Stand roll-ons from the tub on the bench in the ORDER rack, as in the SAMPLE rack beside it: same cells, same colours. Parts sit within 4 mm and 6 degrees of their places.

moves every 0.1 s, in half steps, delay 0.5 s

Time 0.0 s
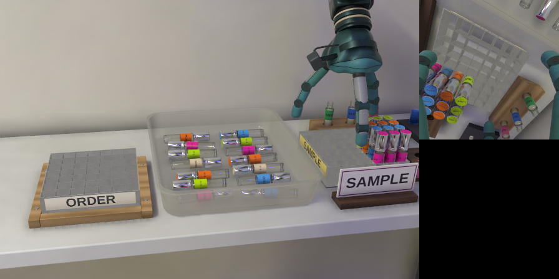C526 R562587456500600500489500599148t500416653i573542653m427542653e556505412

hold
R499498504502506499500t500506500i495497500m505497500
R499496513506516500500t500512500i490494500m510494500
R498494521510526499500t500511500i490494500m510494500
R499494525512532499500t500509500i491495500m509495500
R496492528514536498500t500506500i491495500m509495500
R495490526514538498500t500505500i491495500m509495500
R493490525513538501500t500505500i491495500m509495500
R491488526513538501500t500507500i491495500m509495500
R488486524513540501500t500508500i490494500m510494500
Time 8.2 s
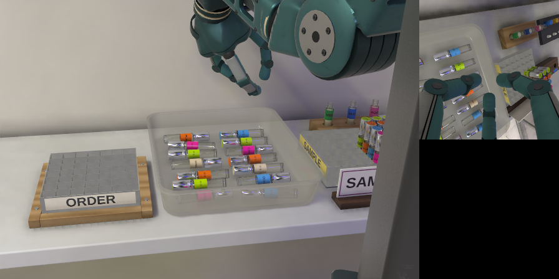C526 R521572460551583524574472439025t500479652i518510652m482510652e539532380

R493500469 B516500500
R493500467 B517500500
R490500465 B517500500
R492500465 B518500500
R493500467 B517500500
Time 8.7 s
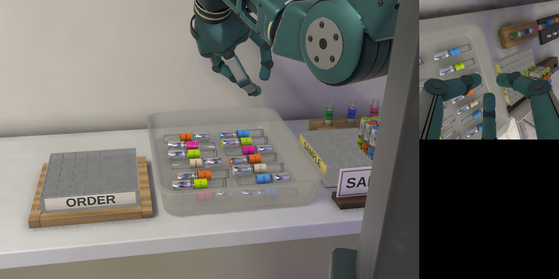C526 R521572460551583524574472439025t500479652i518510652m482510652e541534382

R493500467 B517500500
R493500467 B517500500
R491500469 B517500500
R494500471 B516500500
R494500473 B514500500
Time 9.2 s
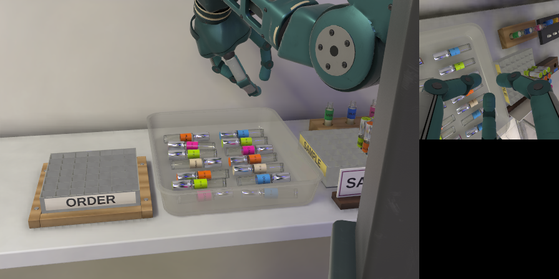C526 R521572460551583524574472439025t500479652i518510652m482510652e544536385

R494500473 B513500500
R493500475 B512500500
R494500479 B511500500
R496500485 B509500500
R496500487 B507500500
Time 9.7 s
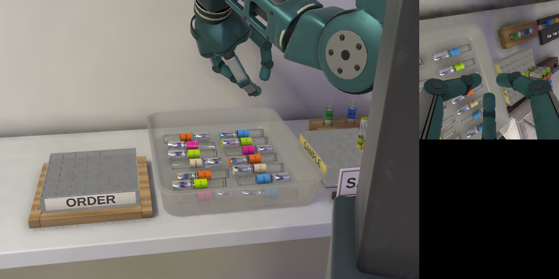C526 R522572460551583524574472439025t500479652i518510652m482510652e547538388

R497500488 B505500500
R500500492 B504500500
hold
R499500498
hold
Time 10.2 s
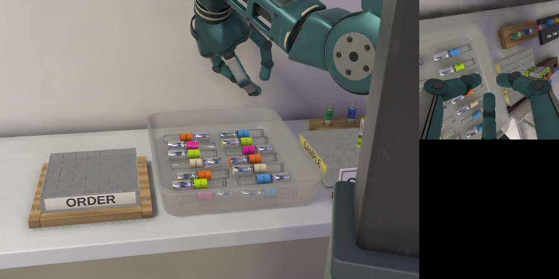C526 R521573460551583524574472439025t500479652i518510652m482510652e549539390

hold
R500498500
hold
hold
hold
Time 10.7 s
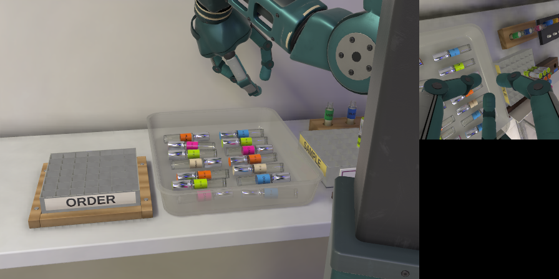C526 R522573460551583523574472439025t500479652i518510652m482510652e550539391

R488512501
R476528503
R468546503
R468560505
R470566504
R476566503501500502500
R480558502
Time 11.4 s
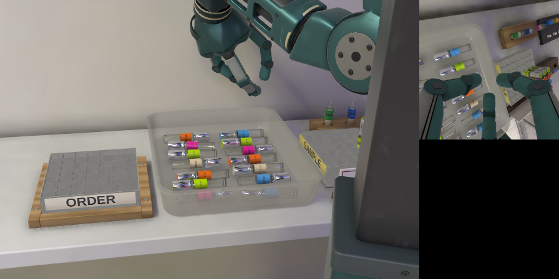C526 R521573460551583523574472439025t500479652i518510652m482510652e549539391

R486546502
R492526500
hold
hold
hold
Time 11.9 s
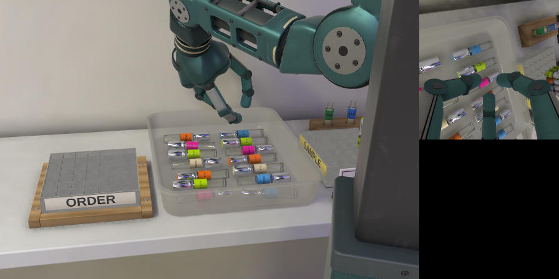C526 R513589461551583523574471439025t500479652i518510652m482510652e545537393

R515506510499500502500
R526512520
R532520524498502507500
R525526522496502509500
R508530512
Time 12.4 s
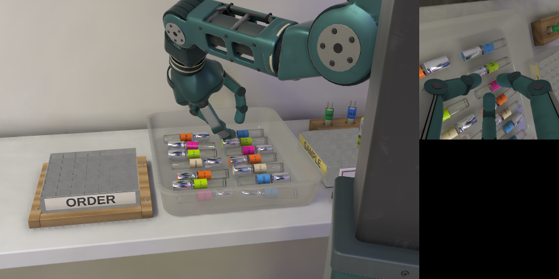C526 R511594461551583523574472439025t500479652i518510652m482510652e545537393

R490528503
R485520498
R489516497
R497516497
Rt500505500i496497500m500500502
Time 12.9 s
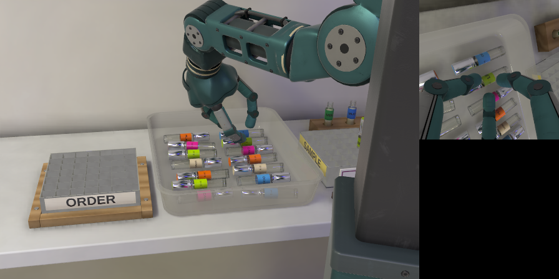C526 R517599466547586521575474439025t500479652i518510652m482510652e547537395

Rt500500501m497502501
Rt500499500i497499499m501499499
Rt500503498i493496496m506496497
R501498498i493496496m507496497
R502486499
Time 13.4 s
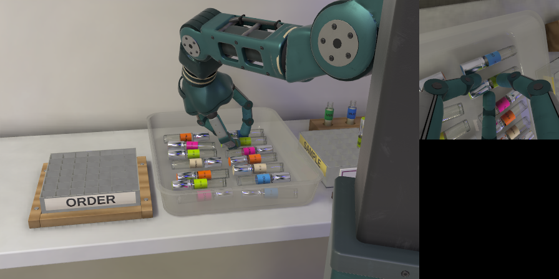C526 R514602466547586521575475439022t500481652i518510653m484509652e546537396

R500472500
R500462500t500505498i496498498m505497497
R499458498t500503499i499500500m502498499
R502460499t500503499
R500470500
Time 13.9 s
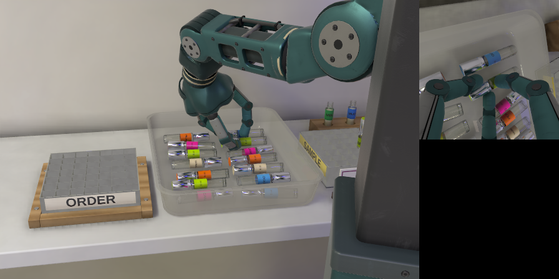C526 R515601466547586521575474439016t500482652i512507650m486508651e546537395

Rm503498499
hold
hold
R500514500
R502530499
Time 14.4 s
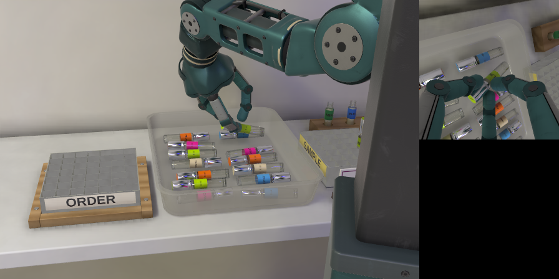C526 R515593466547586521575475439013t500482651i510506649m487508651e547537395

R502538499
R500538500
R498532501
R500524500
R500516500m503498499
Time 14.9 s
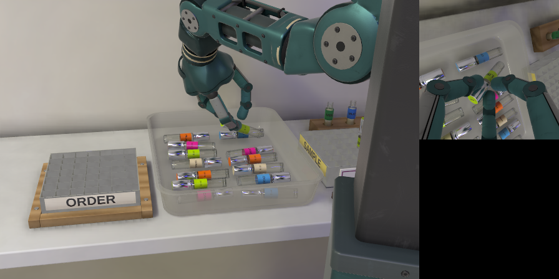C526 R515595466547586521575474439013t500483651i510506650m487508651e546537395

R500512500t500501500i499500500
Rt500499501i502501501m500500499
Rt500495502i506504502m495503501
Rt500492502i509505502m492504501
Rt500493502i508505502m492505502
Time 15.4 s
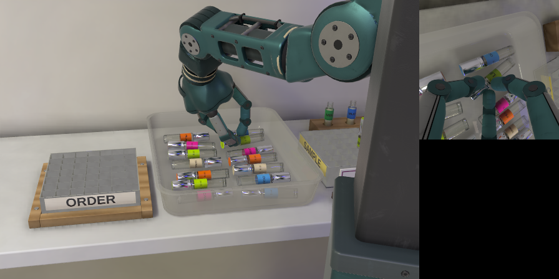C526 R515601466547586521575474439010t500485650i510506650m488507651e546537395

Rt500495501
R501500498t500494501
R502490499
R502478499t500495501
R501468502t500499500
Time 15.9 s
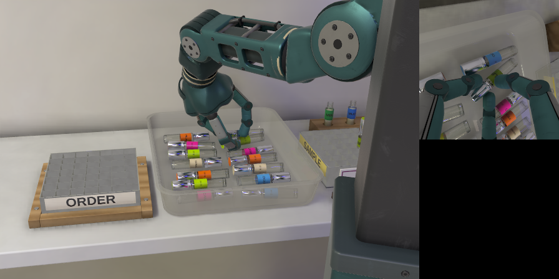C526 R514602466547586521575475439023t500480652i517510651m483510652e546537396

R500468500t500502500
R500472500m501500500
R501476498
R500486500
hold
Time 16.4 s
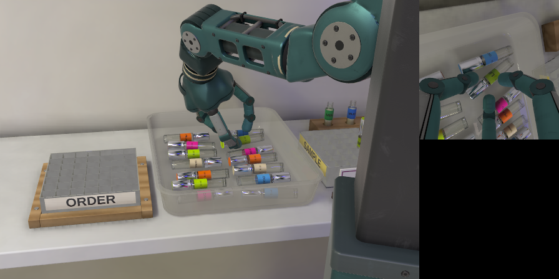C526 R515600466547586521575475439032t500474653i520511652m479512652e546537395

hold
R500500500
R502500499500498500500t500503500i498499500m502499500
R509508504500492500500t500503499i497498499m504498499
R516518506500486500500t500502500i499499500m502499500
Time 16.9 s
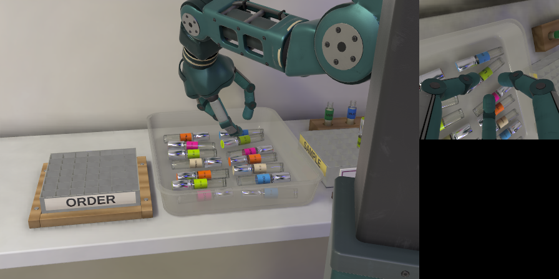C526 R515594466547586521575474439030t500477652i520511652m480512652e547537395

R512526505500484500500t500502499i497498499m503498499
R502528501500484500500t500506498i493496497m507496497
R493528496500488500500t500500501i500500501m499500501
R488524493t500498501m497502501
R486518496
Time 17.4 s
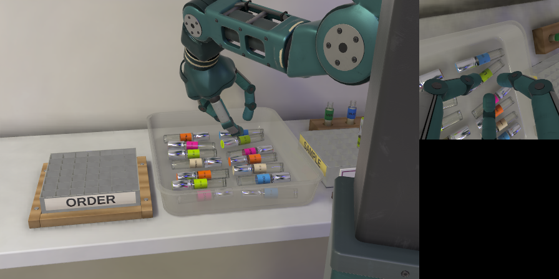C526 R516595466546586523577474441025t500479652i518510652m482510652e547537394

R491514498
hold
hold
hold
Rt500503501m504498501
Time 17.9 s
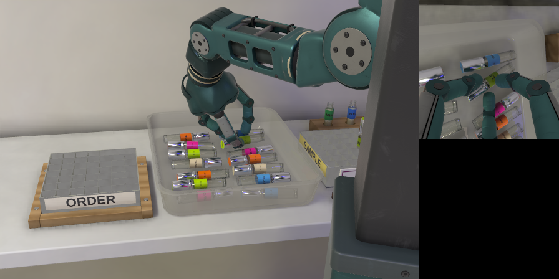C526 R515602466544586527582474449023t500480652i517510652m483510652e549538393

hold
Rt500504500m504498500
Rt500501499i496498498m503498498
Rt500505497i491495496m507496496
Rt500509496i488493494m512493493
R502498499t500506497i491495496m508495495
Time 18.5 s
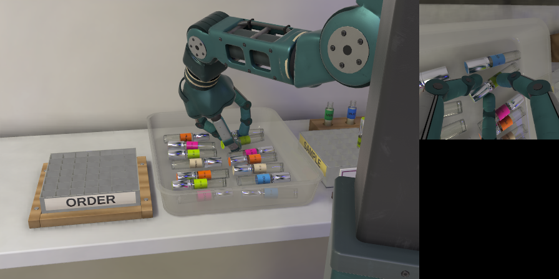C526 R514602466544586527582475449022t500482652i518510653m484509653e548538393

R501486498t500504498i495497498m506496497
R502474499i499499500
R500462500t500504499i499499500
R502458499t500503499i497498499m504498498
R502460499t500503499i496497498m504498498
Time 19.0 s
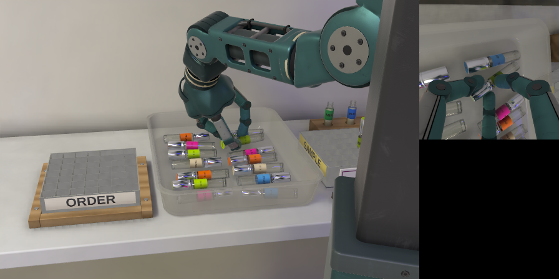C526 R514602466544586527582474449015t500484652i513507650m485508652e548538393

R500470500t500499502i502501503m499501503
Rt500499503i502501504
Rt500500502m499501503
Rt500503501i497499501m502499501
Rt500504500i496498500m504498500
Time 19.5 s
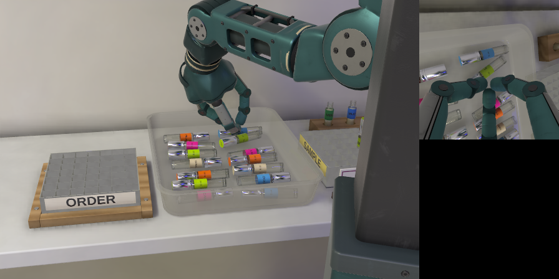C526 R514595466544586527582475449004t500489650i509505649m492505649e549538393

Rt500505500i495497500m504498500
Rt500505500i495497500m504498500
Rt500503498i495497497m504497497
Rt500504498i494497497m506497497
Rt500501498i498499497m502499497
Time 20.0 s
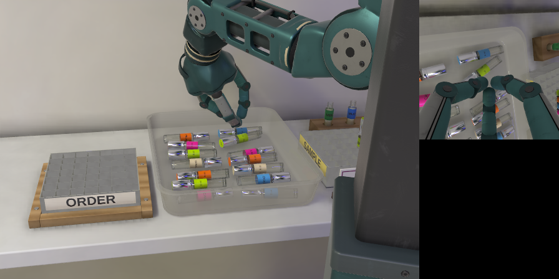C526 R514592466544586527582474449002t500491652i509505653m492505652e549538393

Rt500493500i505503499m495503500
Rt500488500i510506500m490506500
Rt500489500i510506500m490506500
Rm493504500
hold
hold
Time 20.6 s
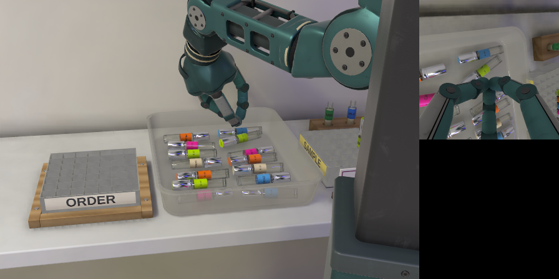C526 R514592466544586527582474449002t500490652i508505652m492505652e549538393

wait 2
R496512501501494498500
R490524501503488495500
R488534501505484495500
R490534501505486495500
R496534499503490495500
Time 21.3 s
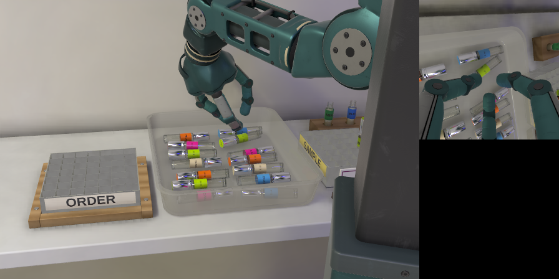C526 R514592466544586527582474449024t500480652i518510652m482510652e549538393

R498530501
R500524500
R500516500
R500508500
hold
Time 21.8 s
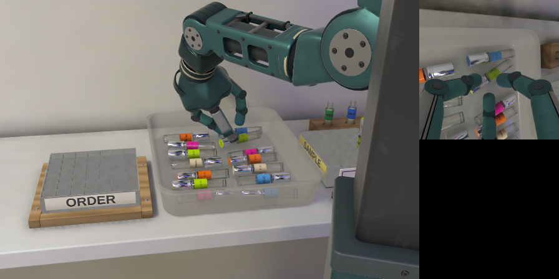C526 R512599466544583534586472457025t500479652i518510652m482510652e548538392

Rt500498501
Rt500501501i498499500m501499500
Rt500503501i496498500m503498500
hold
Rt500499500i496498500m499500500
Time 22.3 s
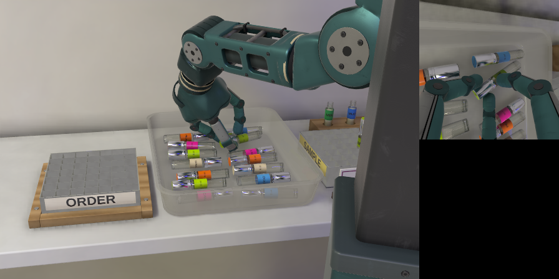C526 R512602466544583535586472457023t500481652i518510652m482510652e548538393

Rt500502499i497499499m502499499
Rt500505497i493496496m507496496
Rt500506498
R501492498m507496497
R501480498
R502466499i497498499
R502460499t500506498i497498499m507496497
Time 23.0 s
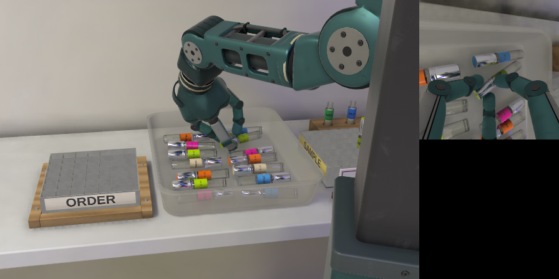C526 R512602466544583535586472457019t500483652i515509653m483510652e548538393

R500458500t500503498i501500500m505497498
R500464500
R500478500t500504498i501500500m506496497
R500492500t500504499i501500501m505497498
hold
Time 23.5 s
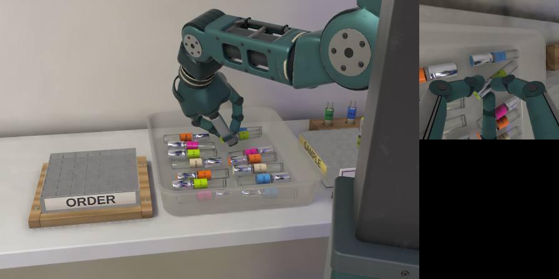C526 R512599466544583535586472458013t500484652i510506649m485509652e548538392

hold
R496478499496500507500
R491458496492500515500
R481452493488502522500
R471460487483502528500
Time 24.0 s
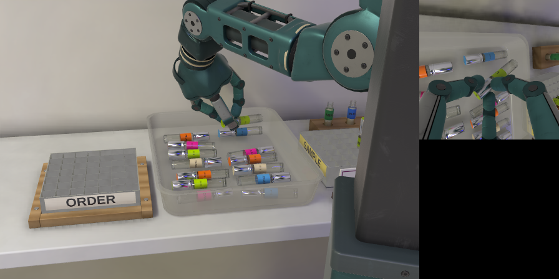C526 R512592466544583534586472458014t500484652i510506650m485509652e549538392

R460466482482502532500
R453472480480500533500
R447478476480500533500
R443480475480500533500
R442484473481502535500
